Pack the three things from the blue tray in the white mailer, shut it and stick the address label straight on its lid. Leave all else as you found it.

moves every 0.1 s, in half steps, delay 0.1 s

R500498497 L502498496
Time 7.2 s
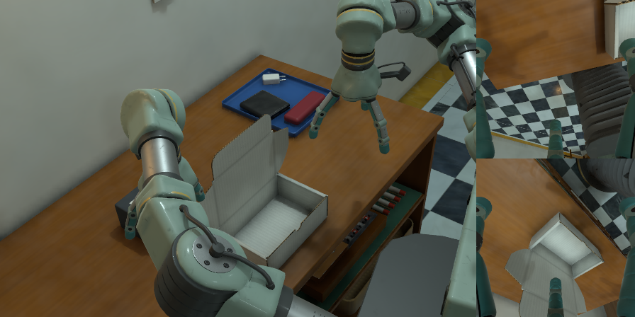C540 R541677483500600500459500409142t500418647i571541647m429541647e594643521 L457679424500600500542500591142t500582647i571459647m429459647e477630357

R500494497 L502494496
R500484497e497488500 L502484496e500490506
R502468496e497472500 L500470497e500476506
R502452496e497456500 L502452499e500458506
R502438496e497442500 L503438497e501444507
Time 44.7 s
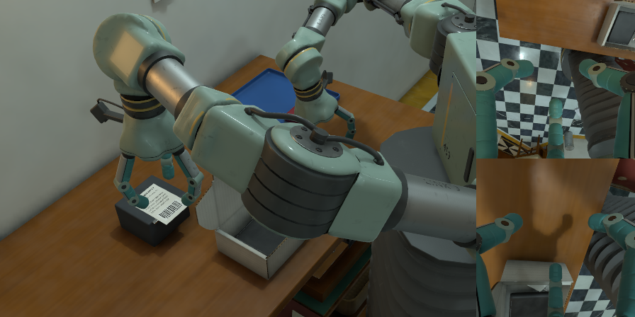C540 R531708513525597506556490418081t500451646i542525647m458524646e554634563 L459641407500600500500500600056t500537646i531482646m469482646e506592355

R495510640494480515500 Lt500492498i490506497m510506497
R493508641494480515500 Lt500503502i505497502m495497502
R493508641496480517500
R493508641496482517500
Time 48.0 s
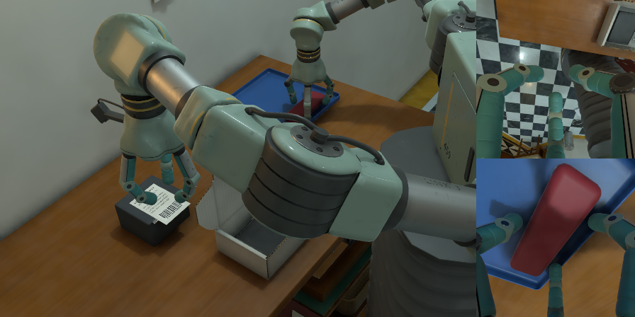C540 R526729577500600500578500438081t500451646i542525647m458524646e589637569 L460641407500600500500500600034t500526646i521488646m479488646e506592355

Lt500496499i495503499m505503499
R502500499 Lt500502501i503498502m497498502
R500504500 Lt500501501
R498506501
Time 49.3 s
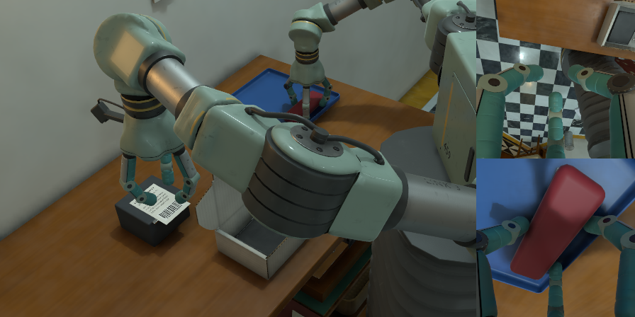C540 R525730578500600500578500438070t500459646i537522647m462522646e587637569 L460641407500600500500500600034t500525647i521488647m479488647e506592355

hold
Rt500499500m504497500
Rt500503500i496498500m502498500
Rt500509499i491494498m507496499
Rt500513497i486491496m512493497
Rt500513497m513492496
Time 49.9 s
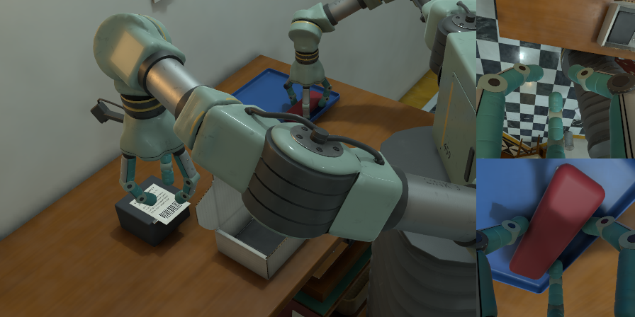C540 R525730578500600500578500438065t500459647i534521646m466521646e587637569 L459641407500600500500500600034t500525647i521488647m479488647e506592355

Rt500515497i489491497m511491497
Rt500513497i495491498m505491498
Rt500512498i498491500m501491500
Rt500510498i501492500m498492500
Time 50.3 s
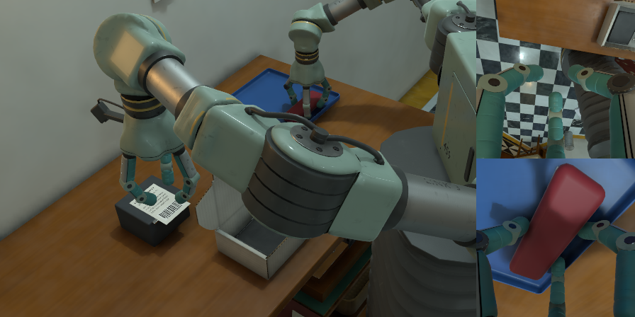C540 R525730578500600500578500438057t500459646i528520645m472520645e587637569 L460641407500600500500500600034t500525647i521488647m479488647e506592355

Rt500509499i502493500m497493500
R502496499t500508499i503494500m496494500
Rt500507499i504495500m496496500
Ri504496500
R502492499
R503464497
R503432495t500509498i502494500m498494500
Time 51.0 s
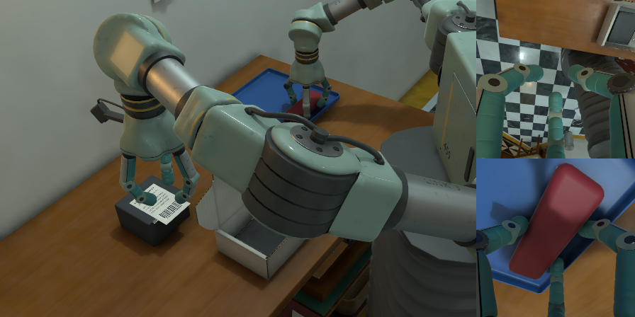C540 R525730578500600500578500438060t500458647i530520646m470520646e587637569 L459641407500600500500500600034t500525647i521488647m479488647e506592355

R504398483499500498500t500510498i501493500
R507382465497500497500m499493500
R513396432496500493500
R520424400495500488500m498494499
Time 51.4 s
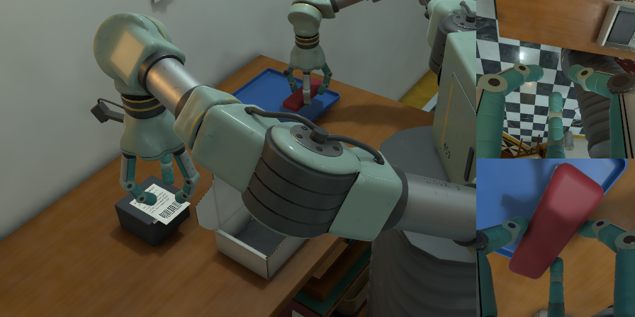C540 R526716575501600499578499438060t500458647i530519646m470519646e592636569 L460641407500600500500500600034t500525647i521488647m479488647e506592355

R525456374494500484500t500509498i502495499m498495499
R528476362493500482500m497496500
R528486356493500482500t500508499i503496500
R528490353491500484500t500510498i502494500m499494500
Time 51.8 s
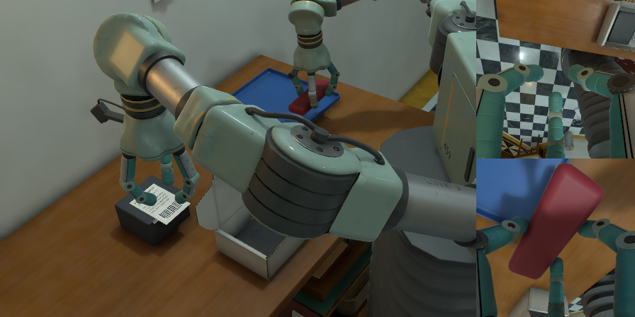C540 R529709557508600497578491438060t500458647i530519646m470519646e594635569 L459641407500600500500500600034t500525647i521488647m479488647e506592355

R530490352491500484500t500512497i500492499m500492499
R531492354491500484500t500512498
R530492352491500484500t500511498i501493499m499493499
R526492353491500484500
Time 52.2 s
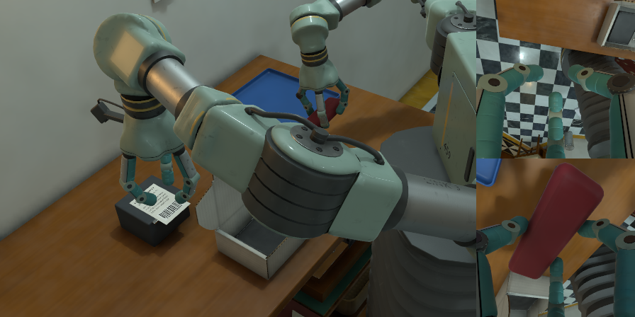C540 R534708534517598493577482439059t500458647i530519646m470519646e587635569 L460641407500600500500500600034t500525647i521488647m479488647e506592355

R520494353493502485500e390496490
R509494352495502488500e371496480
R494494353e354494469
R476496356500500500500e342496455
